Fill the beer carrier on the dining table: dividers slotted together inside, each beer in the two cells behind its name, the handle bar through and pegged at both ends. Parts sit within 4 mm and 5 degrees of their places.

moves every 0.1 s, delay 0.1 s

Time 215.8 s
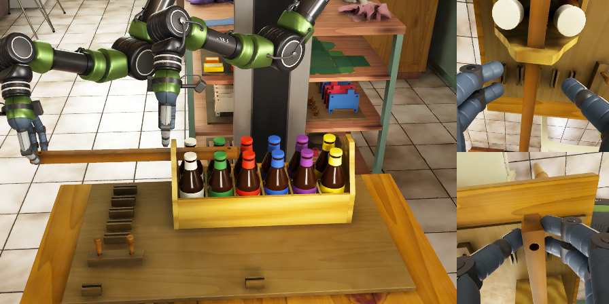C531 R394666527513599504494496600014t500485644i512516646m488515646e442636604 L468651531492600503506503400058t500538645i512463647m488463647e536627595

R549499503 L562498506500498500500
R548499504 L564499506500498500500
R548500503 L564499506500498500500
R548500503 L564499507500498500500
R548500503 L564499506500498500500
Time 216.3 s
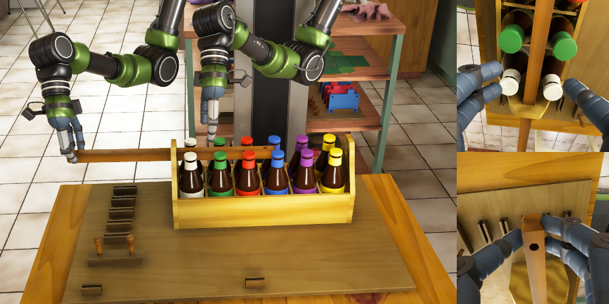C531 R416666529513599504494496600014t500485644i512516646m488515646e454643609 L494650533492600502509502400059t500539645i512462647m488462647e552639600

R548499504 L564499506499498499500
R548499504 L564499506499497499500
R549499504 L564499507
R548500503 L563499506500497500500
R547500503 L563499506
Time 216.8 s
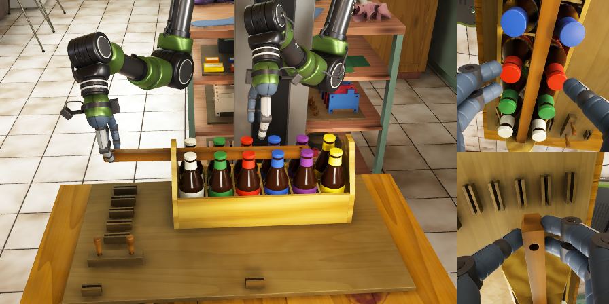C531 R436666530513599504494496600014t500485644i512516646m488515646e464648614 L522650535492600500513501401059t500539645i512462647m488462647e567647607

R540500503 L564499506500498500500
R532500503500500499500 L564499506499498499500
R519500502 L564499506499498499500
L563499506499497499500
L560499506
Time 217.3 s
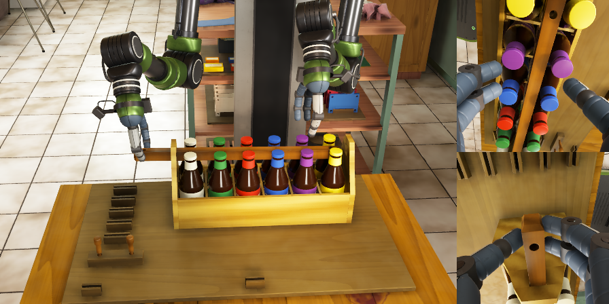C531 R452666531513599504495496600014t500485644i512516646m488515646e470650618 L550650538491600499516501401059t500539645i512462647m488462647e580651614

R501501501 L556499506500498500500
L545499504500498500500
L533499503
L518499502
hold
